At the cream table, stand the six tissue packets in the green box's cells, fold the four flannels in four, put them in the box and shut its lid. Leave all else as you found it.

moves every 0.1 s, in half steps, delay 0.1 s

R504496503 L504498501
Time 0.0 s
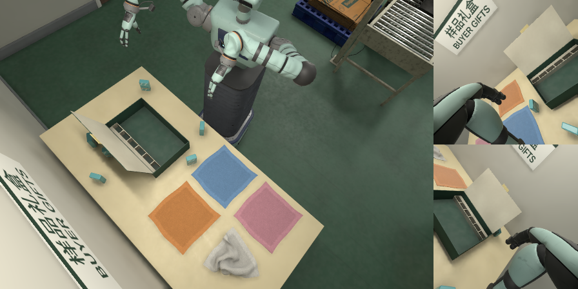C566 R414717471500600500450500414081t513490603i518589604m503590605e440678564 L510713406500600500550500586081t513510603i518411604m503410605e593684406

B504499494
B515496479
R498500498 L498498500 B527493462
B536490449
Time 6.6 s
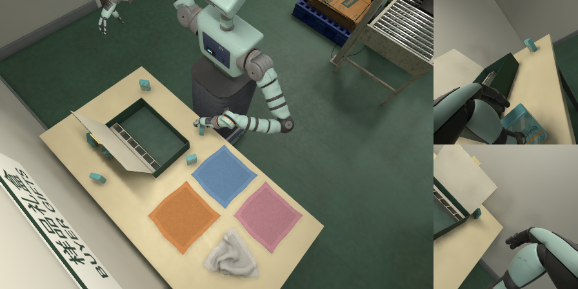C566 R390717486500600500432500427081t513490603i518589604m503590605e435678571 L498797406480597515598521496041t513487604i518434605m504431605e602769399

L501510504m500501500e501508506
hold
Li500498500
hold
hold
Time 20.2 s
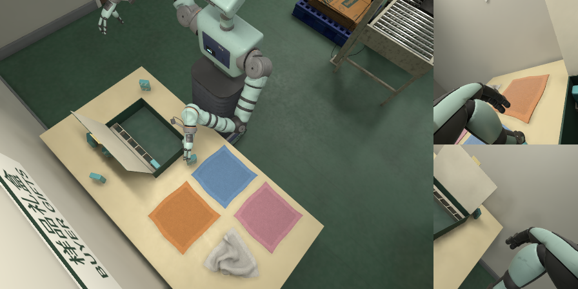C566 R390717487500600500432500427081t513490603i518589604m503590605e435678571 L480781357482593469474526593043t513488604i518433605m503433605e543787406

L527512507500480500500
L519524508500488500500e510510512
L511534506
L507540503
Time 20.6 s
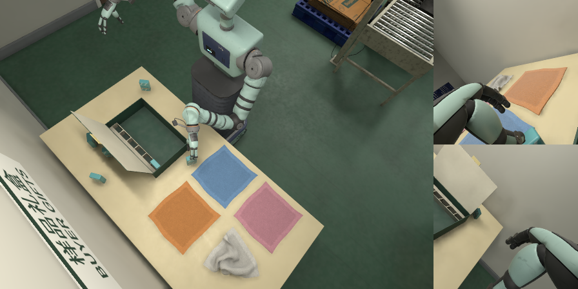C566 R390717487500600500432500427081t513490603i518589604m503590605e435678572 L485785359486593467462526589043t513488604i518433605m503433605e545790410

L506540503
L504536503m500501500
L502534502
L502530500i500501500e516500493
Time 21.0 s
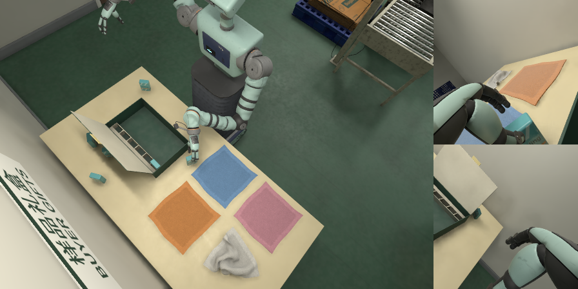C566 R390717487500600500432500427081t513490603i518589604m503590605e435678571 L486793359486593467462526589043t513488604i518433605m503433605e548791411

L504522501
L504516501
hold
L502500500
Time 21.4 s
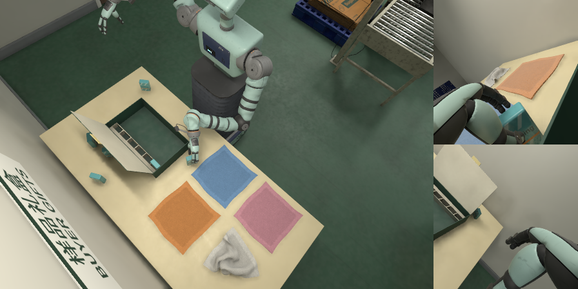C566 R390717487500600500432500427081t513490603i518589604m503590605e435678571 L486799359486593467462526589042t513488604i518434605m503433605e551792410

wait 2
Lt500497500i500503500m500503500
Lt500495500i500505500m500505500
Li500505500
Lt500496500i500505500m500505500
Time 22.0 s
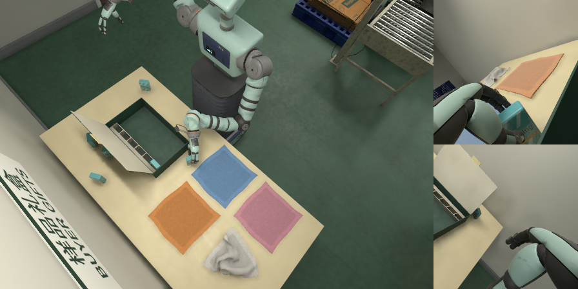C566 R390717487500600500432500427081t513490603i518589604m503590605e435678571 L486799359486593467462526589038t513487604i518436605m503436605e551792410

Lt500496500i500505500m500505500
Lt500496500i500505500m500505500
Lt500496500i500505500m500505500
Lt500496500i500505500m500505500
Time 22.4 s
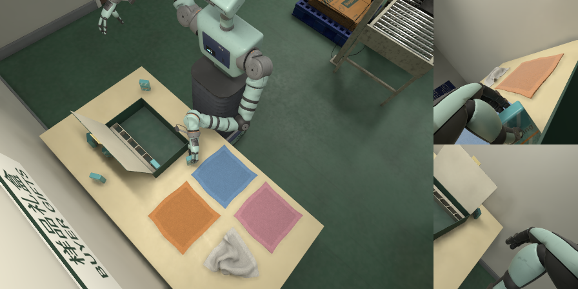C566 R390717487500600500432500427081t513490603i518589604m503590605e435678571 L486799359486593467462526589027t513482604i518442605m503442605e551792410

Lt500496500i500503500m500505500
Lt500501500i500499500m500503500
Lt500496499i500503499m500500499
Lt500491498i500506498m500501499
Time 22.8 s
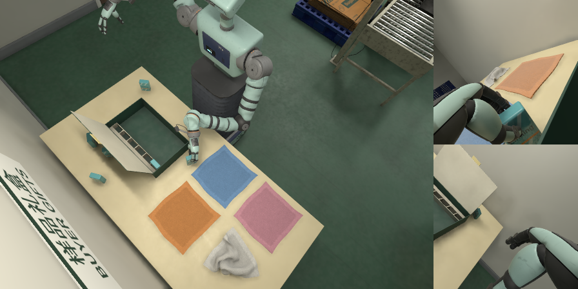C566 R390717487500600500432500427081t513490603i518589604m503590605e435678571 L486799359486593467462526589023t513481605i518444606m503446606e551792410

hold
Lm500503499
hold
hold
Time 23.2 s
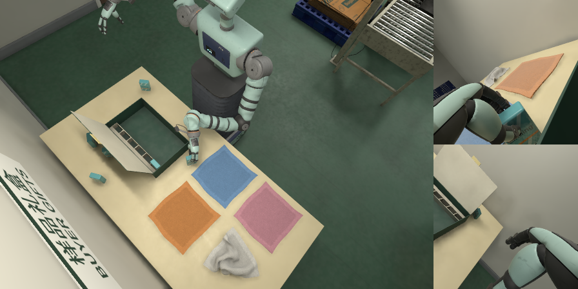C566 R390717487500600500432500427081t513490603i518589604m503590605e435678571 L486799359486593467462526589021t512479604i518446605m503445605e551792410

L502488500t501492498i499505499
L502476500
L502462500500504500500
L502452500500508500500
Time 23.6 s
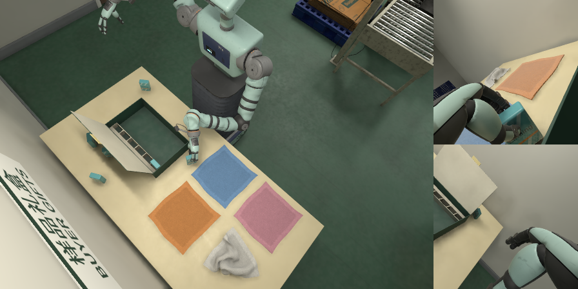C566 R390717487500600500432500427081t513490603i518589604m503590605e435678571 L486797359486593467462526589020t513478604i518446605m503446605e550792410

L500442500500516500500e498486479
L498434500500524500500
L498432498500528500500
L498432500500530500500
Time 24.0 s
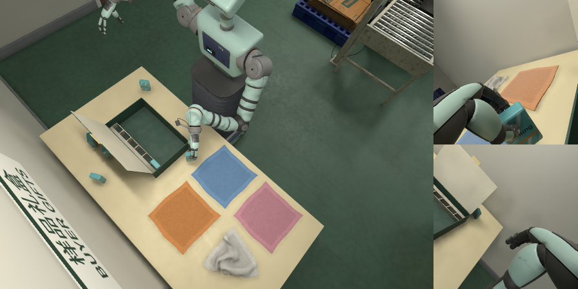C566 R390717487500600500432500427081t513490603i518589604m503590605e435678571 L485785359482593469473526593020t513478604i517446605m503446605e550789407

L492440500500532500500e506474467
L483452503500530500500e507472463
L469470504500530500500e504474466
L456486506500530502500e504474470
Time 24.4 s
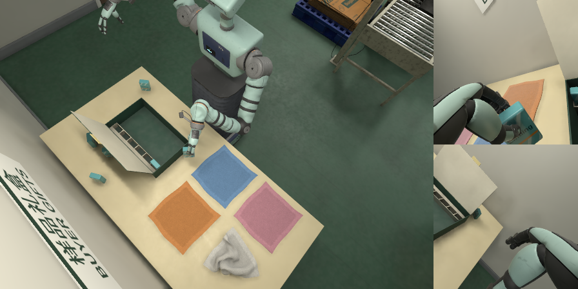C566 R390717487500600500432500427081t513490603i518589604m503590605e435678571 L482772360476593474496526597020t513478604i517446605m503446605e550784400

L449496509500530502500e503474472
L448498508500530500500e501472474
L448498508500532500500
L447498510502532502500
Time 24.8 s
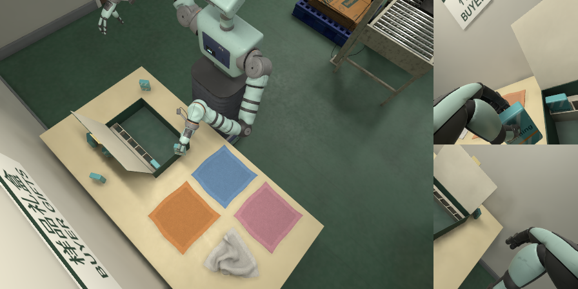C566 R390717487500600500432500427081t513490603i518589604m503590605e435678571 L471771361471593480518526595020t513478604i517446605m503446605e550778394

L447500510502530502500
L448500508500530502500
L448498508500530502500
L448498508500530502500
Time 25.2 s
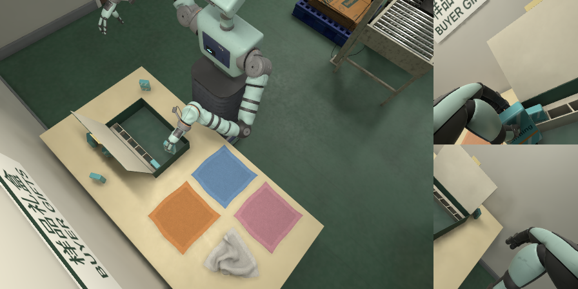C566 R390717487500600500432500427081t513490603i518589604m503590605e435678572 L459771364467593488540526588020t513478604i517446605m503446605e548773390

L447500510500532500500
L448498508502530500500
L449504502502526502500
L452510495500520502500
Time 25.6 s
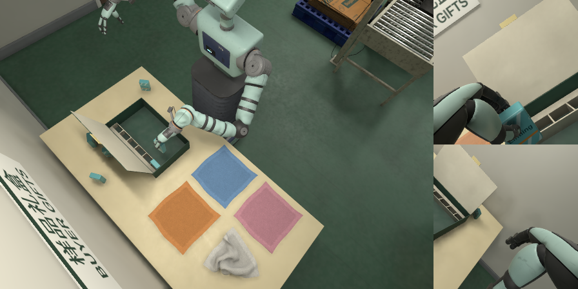C566 R390717487500600500432500427081t513490603i518589604m503590605e435678572 L445772366465594497561525575020t513478604i517446605m503446605e542767387

L458518486500510502500
L463524479500504502500
L466528477
L470528478
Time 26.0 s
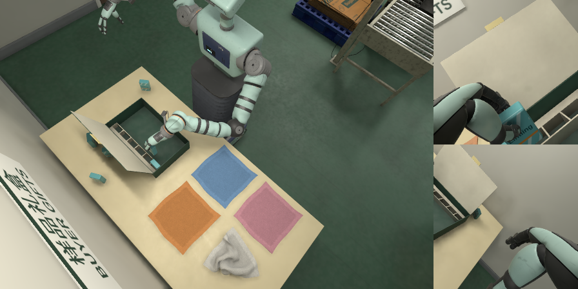C566 R390717487500600500432500427081t513490603i518589604m503590605e435678572 L435776363464593499566526571020t513478604i517446605m503446605e536765388

L479532484
L488532488
L495526493
L499518496
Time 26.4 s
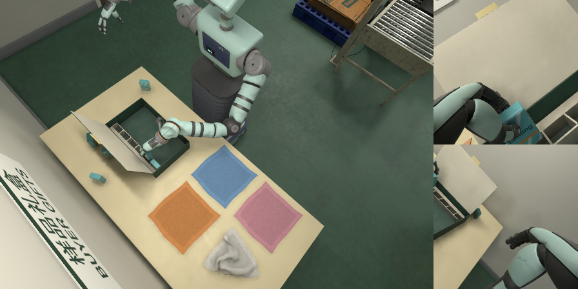C566 R390717487500600500432500427081t513490603i518589604m503590605e435678572 L431783359464593499566526571020t513478604i517446605m503446605e533766390

L500508498
L502502500
hold
hold
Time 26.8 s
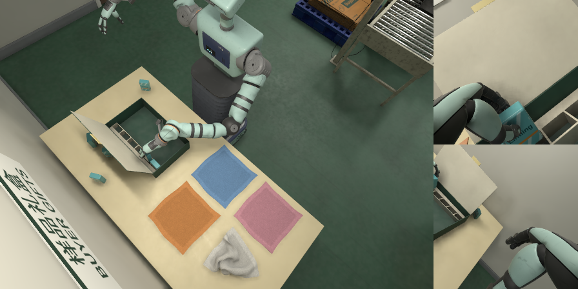C566 R390717487500600500432500427081t513490603i518589604m503590605e435678572 L430786359464593499566526571020t513478604i517446605m503446605e533766390

hold
L504500499502500498500
L504502499504500499500
L502504500504500499500
L502506500504500499500
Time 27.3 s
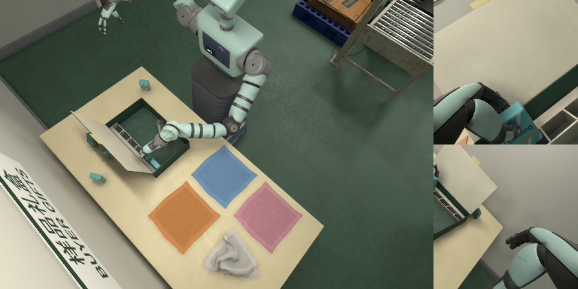C566 R390717487500600500432500427081t513490603i518589604m503590605e435678572 L430787359465594501566525571020t513478604i517446605m503446605e533766390

L502508498
L502508500
L504508501
L504508501
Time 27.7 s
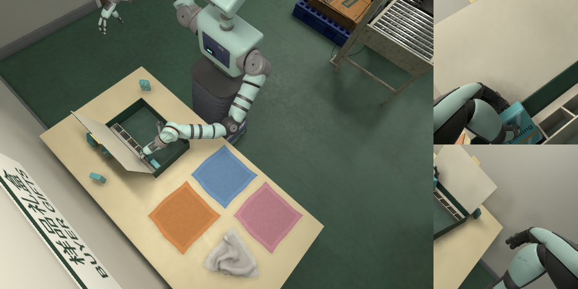C566 R390717487500600500432500427081t513490603i518589604m503590605e435678572 L430789359465594502566523572020t513478604i517446605m503446605e533767391

L502508500
L502508500
L504508501
L504508501
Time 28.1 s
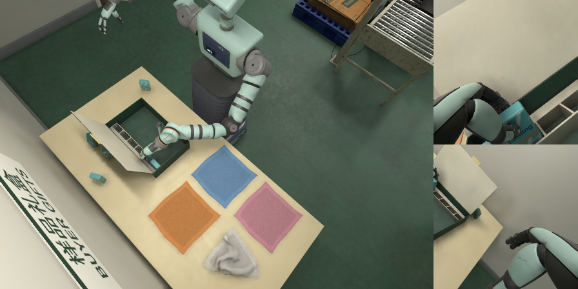C566 R390717487500600500432500427081t513490603i518589604m503590605e435678572 L430791358465594502566523572020t513478604i517446605m503446605e533767391

L502508500
L502508500500500502500
L504506503
L504506503500500502500
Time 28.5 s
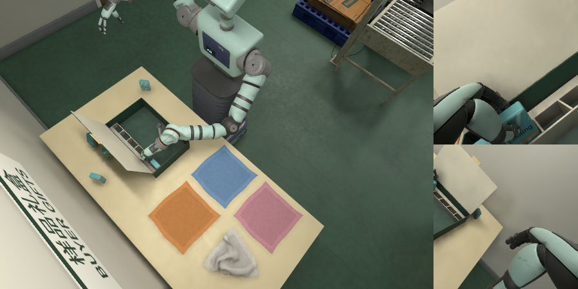C566 R390717487500600500432500427081t513490603i518589604m503590605e435678572 L430794358465594502566523571020t513478604i517446605m503446605e533768392

L504506503498500502500
L504508501498500502500
L504508501
L502506500500500502500
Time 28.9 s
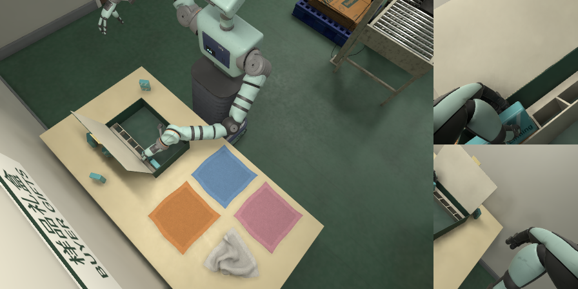C566 R390717487500600500432500427081t513490603i518589604m503590605e435678572 L430796359464593501566525571020t513478604i517446605m503446605e534770393

L502504500498500502500
L504502501498500502500
hold
hold
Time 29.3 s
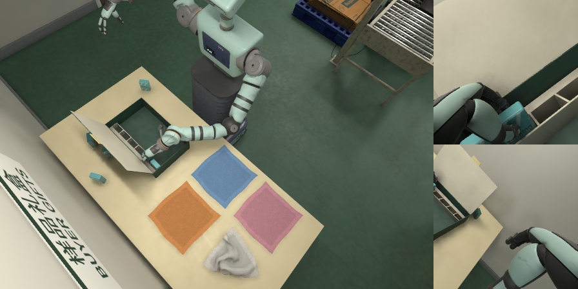C566 R390717487500600500432500427081t513490603i518589604m503590605e435678572 L430798359463593500566526571020t513478604i517446605m503446605e534771393

Lt501494499
Lt500498500i500502500m500501500
Lt500501500i500499500m500499500
Lt500501500
Lt500501500i500498500m500498500
Lt500502500i500497500m500497500
Lt500503500i500496500m500496500
hold
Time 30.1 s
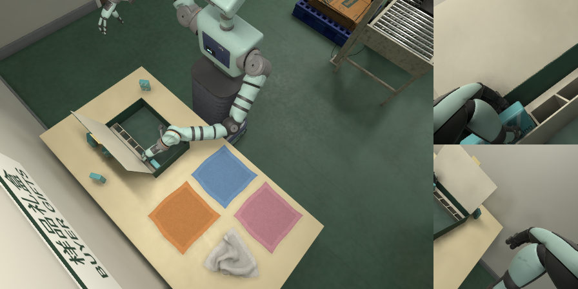C566 R390717487500600500432500427081t513490603i518589604m503590605e435678572 L430798359463593500566526571024t512481604i517443605m503444605e534771393

Lt500501500i500497500m500497500
hold
Lm500497500
hold
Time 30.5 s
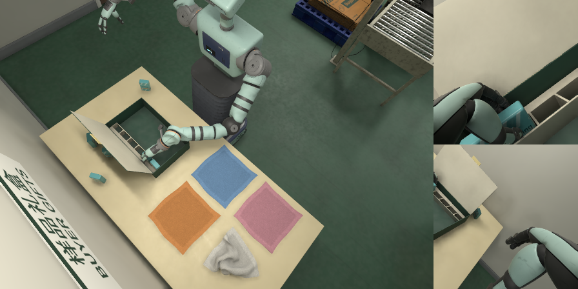C566 R390717487500600500432500427081t513490603i518589604m503590605e435678572 L430798359463593500566526571030t512483604i517440605m503441605e534771393

Li500499500m500497500
L502494500
L502490500t500502500i500498500m500496501
L502482500
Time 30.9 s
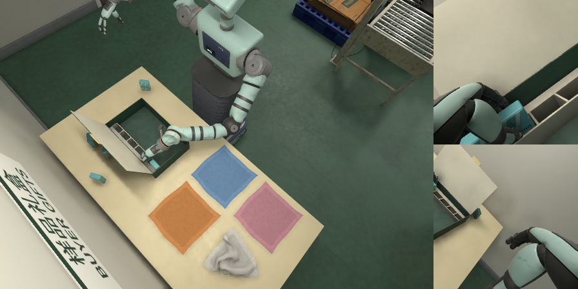C566 R390717487500600500432500427081t513490603i518589604m503590605e435678572 L430798359463593500566526571031t512482604i517439605m503438605e534771393

L502474500t500503500i500498500m501496501
L502466500e498484487
L504460501t500502500i500498500m500499500
L510456502
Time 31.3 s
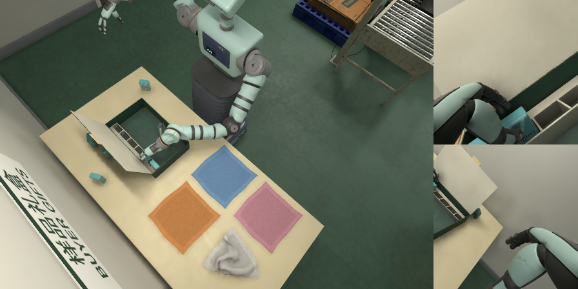C566 R390717487500600500432500427081t513490603i518589604m503590605e435678572 L430793359463593500565526571037t512485604i517437605m504435606e534769392

L518452503t501502500i500498500
L533450510i500498500m500499499
L548452515t500502500
L556452517t500502500i500498500m500498500
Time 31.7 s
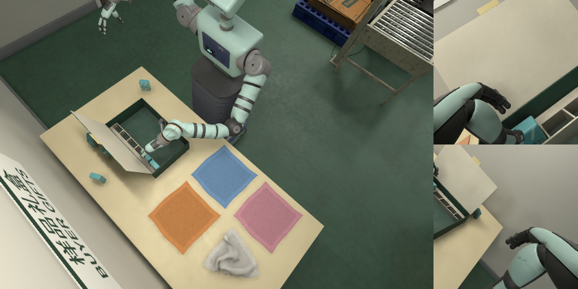C566 R390717487500600500432500427081t513490603i518589604m503590605e435678572 L434783360463593500565526571040t513487604i518435605m503434606e537767389

L560456515500502498500t500502500
L566464515497504493500
L571472513496508491500
L573478512494510489500
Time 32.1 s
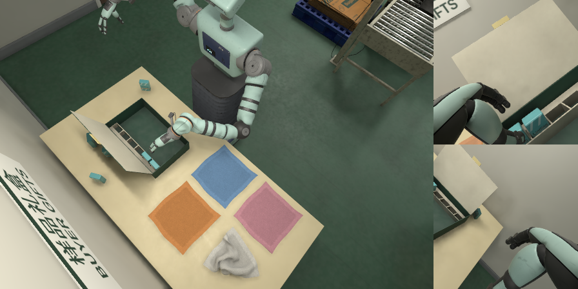C566 R390717487500600500432500427081t513490603i518589604m503590605e435678572 L447774363464593499567526570043t513488604i518433605m503433605e547767386

L573482512494510489500
L575484510494510489500
L575484510494510487500
L575484512494510487500
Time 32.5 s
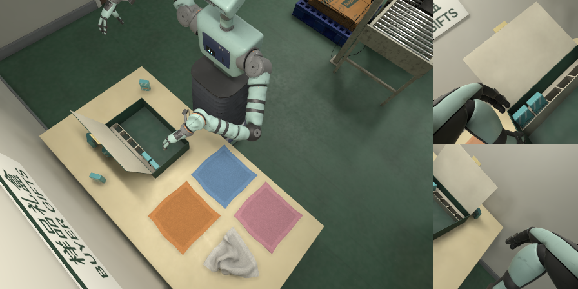C566 R390717486500600500432500427081t513490603i518589604m503590605e435678572 L465770365473596496574524562043t513489604i518433605m503433605e564764382

L575484512494510487500
L575484512494510487500
L571482511494508489500
L559486509494508491500
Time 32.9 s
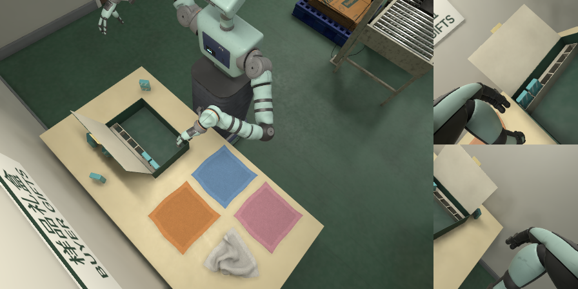C566 R390717486500600500432500427081t513490603i518589604m503590605e435678572 L479767367480598493580520556044t513489604i518433605m503433605e575759381

L544490506496506491500
L524494504
L508496501
hold
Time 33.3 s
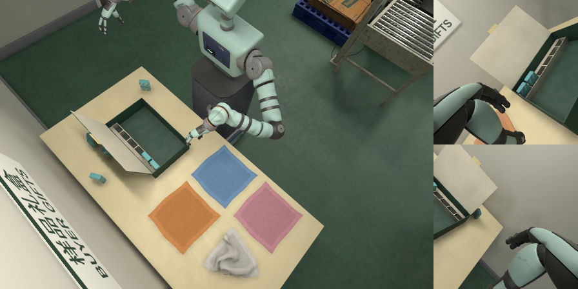C566 R390717486500600500432500427081t513490603i518589604m503590605e435678571 L489765369485598490583518553044t513489604i518433605m503433605e584754381

hold
hold
R502504500500498500500
R500520498500492498500
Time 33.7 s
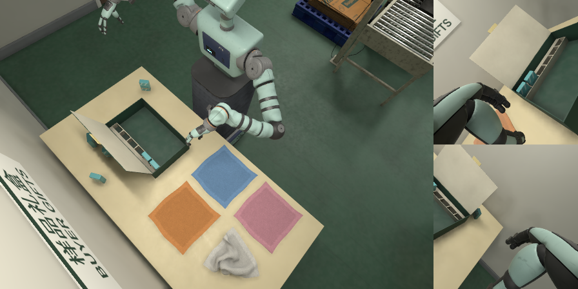C566 R390717486500600500432500427081t513490603i518589604m503590605e435678571 L489765369486599491583517553044t513489604i518433605m503433605e584754381

R499544494501482494500
R498570487501474492500e445558502
R501590482500468492500e433582501
R508606481496462491500
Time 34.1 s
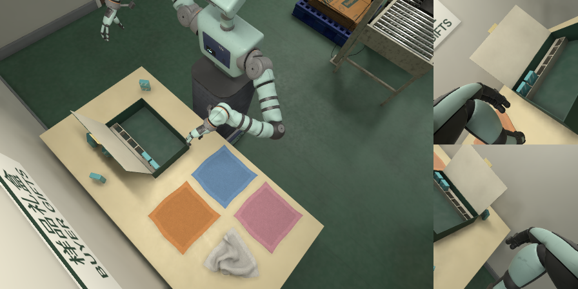C566 R390727484504600501441503419081t513490603i518589604m503590605e428686572 L489765369485598491583517553044t513489604i518433605m503433605e584754381

R518614481491458492500e440624505
R528618481487458491500e451646509
R534616484483464493500e470650509
R540608483478468496500e490652508
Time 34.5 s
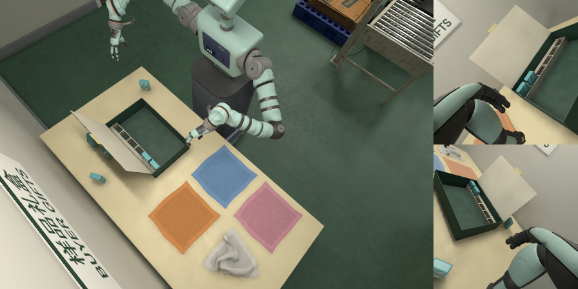C566 R393752479511599498469501405081t513490603i518589604m503590605e415712573 L489765369486599491583517553044t513489604i518433605m503433605e584754381

R543596486476474497500e509650506
R543578488476480497500e524636504
R538564491478486498500e532614502
R530550493482492501500e535590500
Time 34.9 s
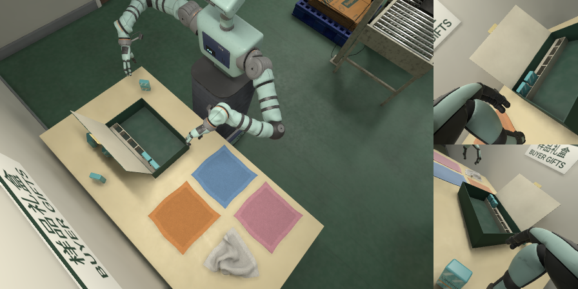C566 R401774475515597483489485402081t513490603i518589604m503590605e416744575 L489765369486599491583517553044t513489604i518433605m503433605e584754381

R523532496487496502500e531564500
R515518499492498500500e519538497
Re507516497
hold
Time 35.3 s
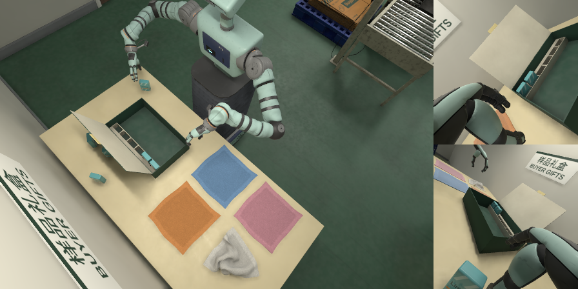C566 R406783474515595473493474404081t513490603i518589604m503590605e423759576 L489765369486599491583517553044t513489604i518433605m503433605e584754381

hold
hold
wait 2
R504496503
R504494503
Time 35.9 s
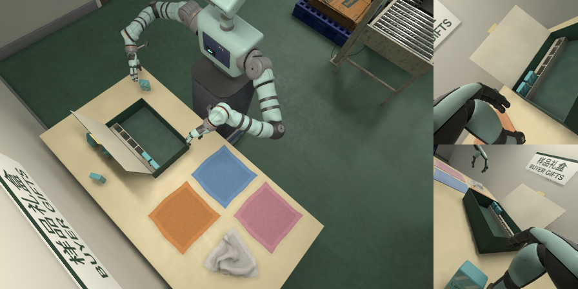C566 R406783474515595473493474404081t513490603i518589604m503590605e423760576 L489765369486599491583517553044t513489604i518433605m503433605e584754381

hold
hold
R504502501t500501501i500499501m500498500
R508506501t500504501i500498501m500499500
